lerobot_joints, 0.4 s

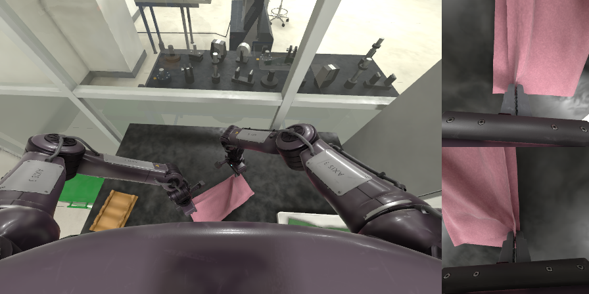R joints 64 -4 -125 39 -59 10 20, 460 -78 818, -16 -10 -98, 83 52 -19, 3. L joints 62 33 -124 95 -42 -21 90, 291 142 819, -9 -5 -99, -84 -53 10, 2. Torso joints 925. Base. Head 0 58. Camera 125 1 1622, 53 0 -85, 0 -100 0
{"right_j1.pos": 63.6, "right_j2.pos": -3.6, "right_j3.pos": -125.2, "right_j4.pos": 38.9, "right_j5.pos": -59.2, "right_j6.pos": 9.9, "right_j7.pos": 19.6, "right_grip.pos": 2, "left_j1.pos": 62.2, "left_j2.pos": 32.5, "left_j3.pos": -123.8, "left_j4.pos": 94.6, "left_j5.pos": -41.7, "left_j6.pos": -20.8, "left_j7.pos": 89.5, "left_grip.pos": 2, "t1.pos": 925.3, "forward.pos": 0.0, "left.pos": 0.0, "turn_left.pos": 0.0, "pan.pos": 0.0, "tilt.pos": 57.9}

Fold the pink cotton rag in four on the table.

{"right_j1.pos": 63.6, "right_j2.pos": -3.4, "right_j3.pos": -125.5, "right_j4.pos": 38.0, "right_j5.pos": -59.1, "right_j6.pos": 10.5, "right_j7.pos": 18.7, "right_grip.pos": 5, "left_j1.pos": 62.1, "left_j2.pos": 32.5, "left_j3.pos": -123.9, "left_j4.pos": 94.4, "left_j5.pos": -41.6, "left_j6.pos": -20.9, "left_j7.pos": 89.4, "left_grip.pos": 0, "t1.pos": 925.2, "forward.pos": 0.0, "left.pos": 0.1, "turn_left.pos": 0.0, "pan.pos": 0.0, "tilt.pos": 57.9}
